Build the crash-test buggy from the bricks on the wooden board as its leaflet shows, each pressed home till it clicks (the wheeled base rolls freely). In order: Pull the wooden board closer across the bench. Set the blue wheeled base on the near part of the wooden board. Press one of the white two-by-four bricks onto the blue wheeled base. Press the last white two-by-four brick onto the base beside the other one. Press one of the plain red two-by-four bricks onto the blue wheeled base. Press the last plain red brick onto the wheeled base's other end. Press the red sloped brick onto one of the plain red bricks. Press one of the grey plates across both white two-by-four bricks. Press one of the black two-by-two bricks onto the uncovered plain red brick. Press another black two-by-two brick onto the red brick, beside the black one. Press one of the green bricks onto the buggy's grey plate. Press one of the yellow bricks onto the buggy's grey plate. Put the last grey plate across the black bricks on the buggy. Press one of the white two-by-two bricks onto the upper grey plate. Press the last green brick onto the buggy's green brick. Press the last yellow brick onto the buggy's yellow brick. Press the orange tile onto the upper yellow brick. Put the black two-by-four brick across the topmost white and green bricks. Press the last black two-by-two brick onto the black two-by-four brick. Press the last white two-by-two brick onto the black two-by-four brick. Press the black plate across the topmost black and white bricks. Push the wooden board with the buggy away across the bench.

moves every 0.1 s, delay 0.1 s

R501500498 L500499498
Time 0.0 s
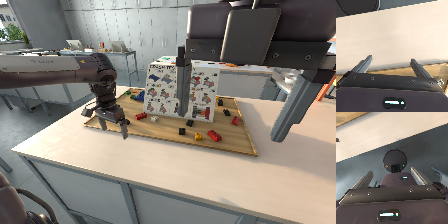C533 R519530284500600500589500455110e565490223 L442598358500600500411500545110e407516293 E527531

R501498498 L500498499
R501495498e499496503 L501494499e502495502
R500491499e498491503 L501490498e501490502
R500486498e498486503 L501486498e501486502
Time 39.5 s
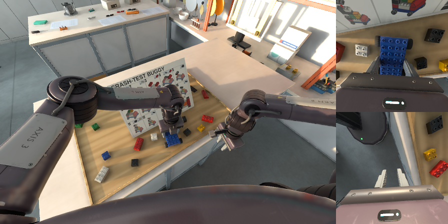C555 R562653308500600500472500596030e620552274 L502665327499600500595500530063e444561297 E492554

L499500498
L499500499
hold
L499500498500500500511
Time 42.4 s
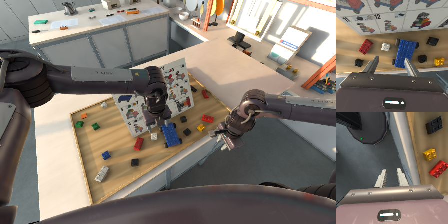C555 R562653308500600500472500596030e620552274 L488643325500600500593500538074e426544296 E492554

B500500532
B500500541
B500500549
B500500556
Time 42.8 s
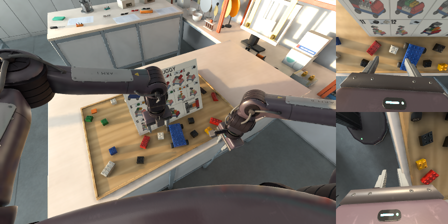C555 R562653308500600500472500596030e620552274 L487643325500600500593500538074e426544296 E492554

B500500562
B500500568
B500500572
B501500576
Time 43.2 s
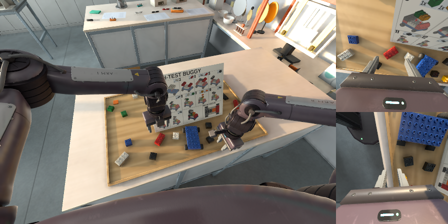C555 R562653308500600500472500596030e620552274 L487643325500600500593500538074e426544296 E492554

B501500579
B500500580
B500501580
B500501579
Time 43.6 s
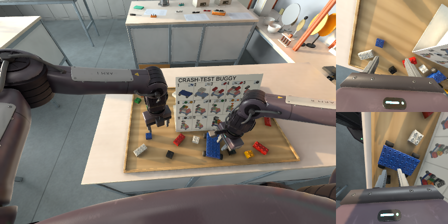C555 R562653307500600500472500596030e620552274 L488643325500600500593500538074e426544296 E492554

B500500577
B500500573
B500500569
B500500564
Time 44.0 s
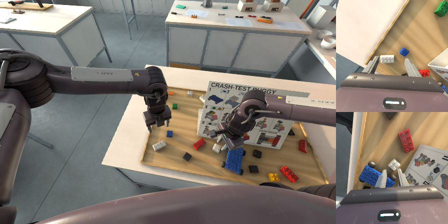C555 R562653308500600500472500596030e620552274 L488643325500600500593500538074e427544296 E492554

B500500558
B500500551
B500500543
B500500534
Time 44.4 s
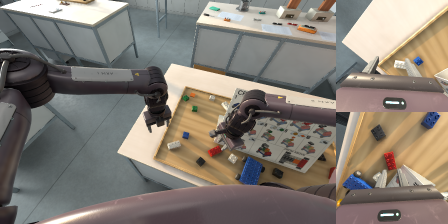C555 R562653308500600500472500596030e620552274 L488643325500600500593500538074e427544296 E492554

B500500525
B500500516
B500500507
hold
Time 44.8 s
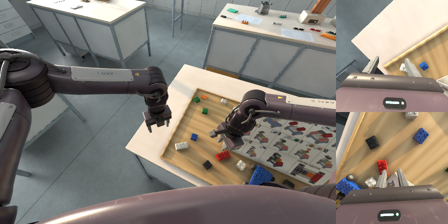C555 R562653308500600500472500596030e620552274 L488643325500600500593500538074e427544296 E492554

hold
R493494507500500500540
R485488518500500500540
R478482528500500500540
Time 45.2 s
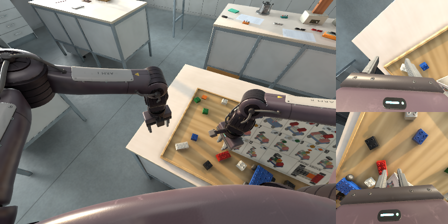C555 R561653309500600500472500596030e619552276 L488643325500600500593500538074e426545296 E492554

R474478535500499500540
R474477539500499500540
R476477540500500500527e471489531
R478477540e469481529
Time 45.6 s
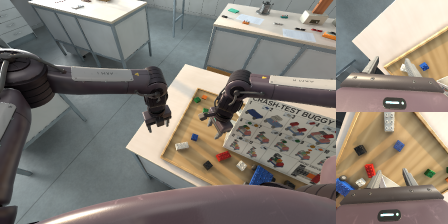C555 R551644324500600500471500596067e611549288 L488643325500600500593500538074e427544296 E492554

R480478542e467480527
R483478544501499500500e466481524
R488480545e465482521
R495482548e467487518
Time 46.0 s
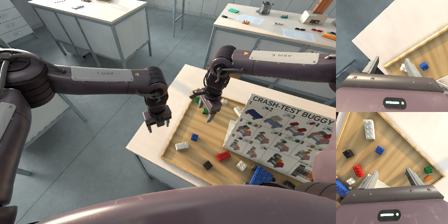C555 R543635343500600500471500596079e597541299 L488643325500600500593500538074e427544296 E492554

R503485549500499500500
R515491546
R526496541
R536503533501499499500
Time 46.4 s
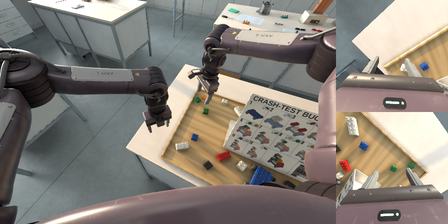C555 R545629365500600499470501595079e585537306 L488643325500600500593500538074e427544296 E492554

R542509524
R546514514
R548518505501500500500
R548520499
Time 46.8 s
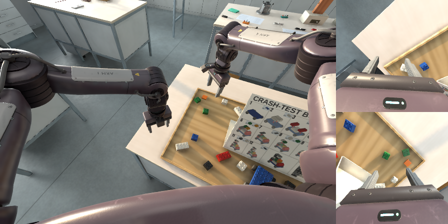C555 R562632376500600499469501595079e582541307 L488643325500600500593500538074e427544295 E492554

R547522494501499500500
R545523490
R544523487
R544523485
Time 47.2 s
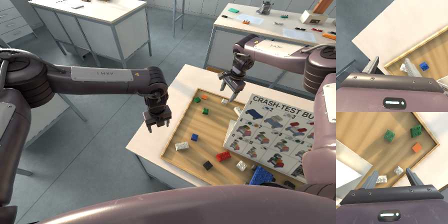C555 R583643375500600500468500595079e590546304 L488643325500600500593500538074e426544295 E492554

R542523484
R536520485e509518495
R529516487500499500500e504516496
R520511490e500512500
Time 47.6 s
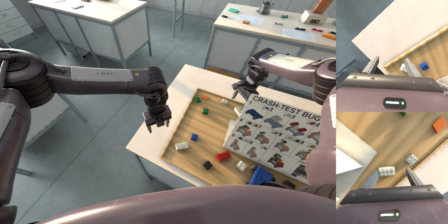C555 R602653370500600500468500595079e597552300 L488643325500600500593500538074e426544296 E492554

R512506493
R505502495
hold
hold
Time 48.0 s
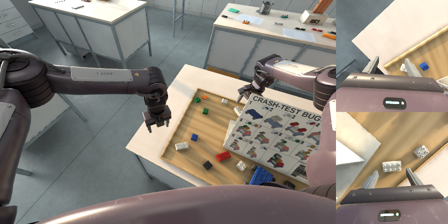C555 R609657367500600500467500594079e599555298 L487643325500600500593500538074e426544295 E492554

hold
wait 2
R498498498
hold
hold
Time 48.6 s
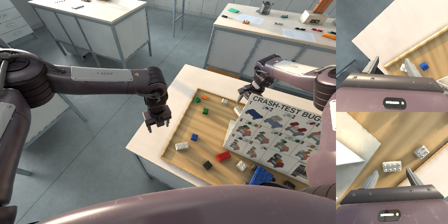C555 R608657367500600500467500594079e599555298 L488643325500600500593500538074e426544296 E492554

R499498497
hold
R499500498
R499507498
R499515497
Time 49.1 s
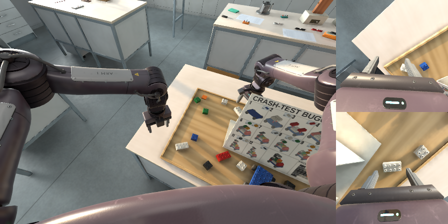C555 R608657367500600500467500594079e599555298 L488643325500600500593500538074e426544296 E492554

R499518497
R499517497
R499514498
R499510497501501499471
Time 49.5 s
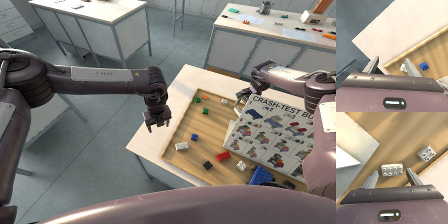C555 R608665367500600500467500594079e596559300 L488643325500600500593500538074e426544295 E492554

R499505498
R499501498500500500500
hold
hold
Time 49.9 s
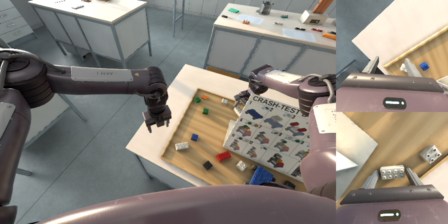C555 R608668367500600500468500595076e595562300 L488643325500600500593500538074e426544296 E492554

R499499497
hold
hold
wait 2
R499487497
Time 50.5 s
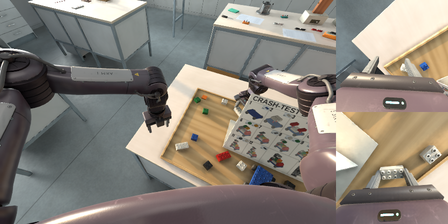C555 R608668367500600500468500595063e595562300 L488643325500600500593500538074e426544296 E492554

R497476498
R487470503500502500500
R476473508500505500500
R463481515500508500500
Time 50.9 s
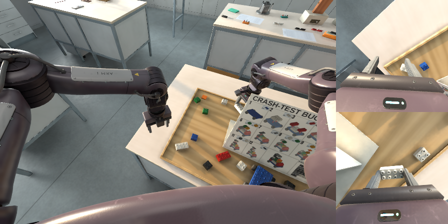C555 R605659368500600501470499595063e597557299 L487643325500600500593500538074e426544296 E492554

R454490519500510500500
R451494519500512500500
R451494517500513500500
R450493506500515500500
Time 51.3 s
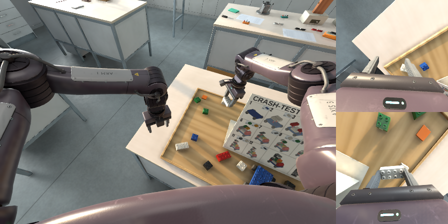C555 R586654377500600500486499599063e588556305 L488643325500600500593500538074e426544295 E492554

R450492493500517500500
R454491479500516500500e506494497
R459491468500515500500e515493493
R464491461500514501500
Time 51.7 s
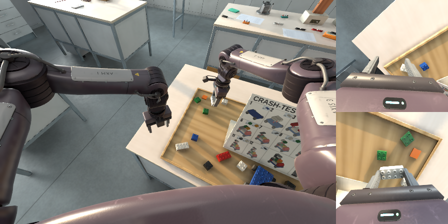C555 R565651373501600501510499600063e585555306 L488643325500600500593500538074e427544295 E492554

R468491457500512501500
R472492454499511500500
R474492453499510500500e512493493
R477492451499509500500e511490493
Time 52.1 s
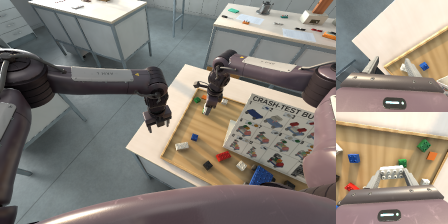C555 R552648355500600501528499596063e595554301 L488643325500600500593500538074e426544296 E492554

R479492450499509500500
R481493450499510500500
R482494452499510501500e507498495
R484494458500509501500e502492498 Le502501500
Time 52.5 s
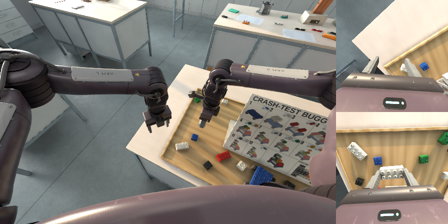C555 R543645334500600501542499591063e601552297 L488643325500600500593500538074e427545296 E492554

R486495465500507500500e498492501
R489496474499505500500
R493497484499503500500
R497499491
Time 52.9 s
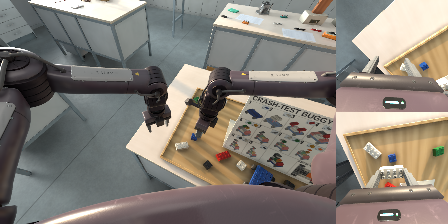C555 R538643321500600501550499586063e602549296 L488643325500600500593500538074e427544296 E492554

hold
hold
R499499499
R499499499500501500500 E502500
E519501
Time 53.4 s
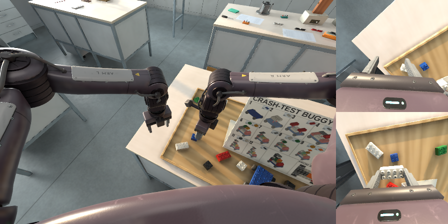C555 R537643319500600500551500586063e602549296 L488643325500600500593500538074e427544296 E492554

E548503
E578504
E595505
E591505
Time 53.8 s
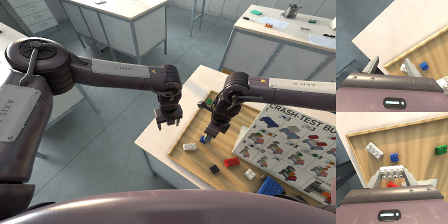C556 R552643312500600500565500576063e612549278 L504643326500600500598500522074e439544307 E501554

E567504
hold
hold
hold
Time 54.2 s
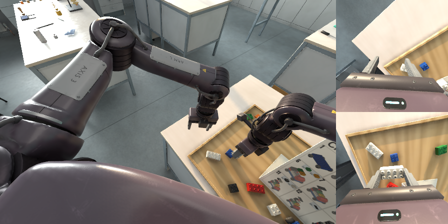C557 R576642291500600500586500551063e623549240 L535643319500600500599500490074e468543322 E520555

hold
hold
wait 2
B497498500
B489494498
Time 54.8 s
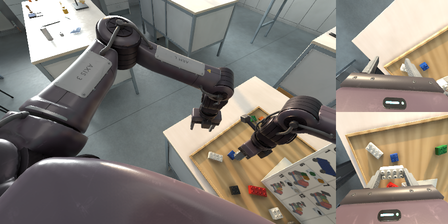C557 R578642290500600500587500550063e623549237 L537643319500600500599500488074e469543323 E521555

B477487495
B466481492
B458476489
B451473487
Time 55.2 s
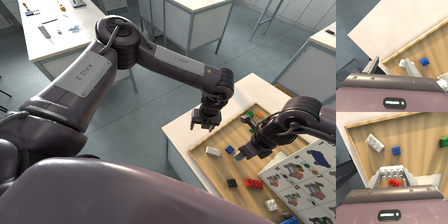C557 R577642288500600499587500550063e623548234 L537643317500600499599500488074e470543320 E521555

B447471487
B445470487
B446470487
B450472487
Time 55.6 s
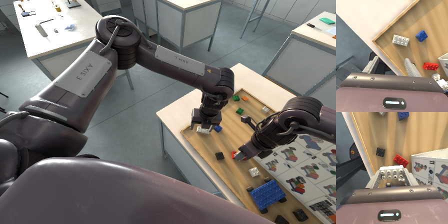C557 R577642290500600500587500550063e623549238 L537642319500600500599500488074e469543323 E521555

B456475489
B463480491
B472485493
B483490495
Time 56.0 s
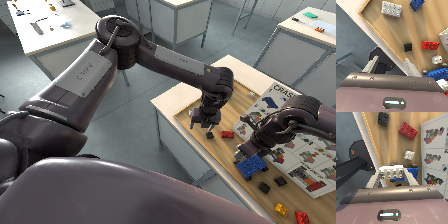C556 R577642291500600501587500550063e622549240 L537643320500600500599500488074e469544325 E521555

B494495498
B500494499
B501486497
B500475494
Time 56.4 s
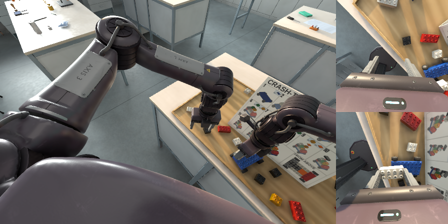C557 R578642291500600500587500550063e623549239 L537643320500600500599500488074e470544324 E521555

B500465492
B500457490
B500451489
B500448488
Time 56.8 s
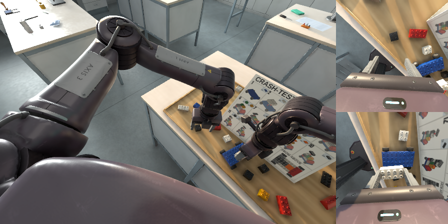C557 R578642289500600500587500550063e624549236 L538642318500600500599500488074e471543322 E521555

B500447488
R497499501 B500447488
B500448488
B500451488
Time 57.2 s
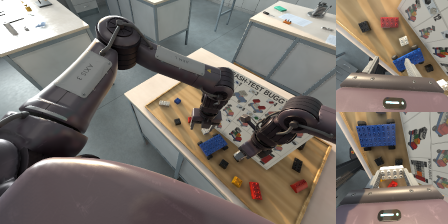C557 R577643290500600500587500550063e622549237 L537643319500600500599500488074e469543323 E521555

B500457490
B500465492
B500474494
B500483496
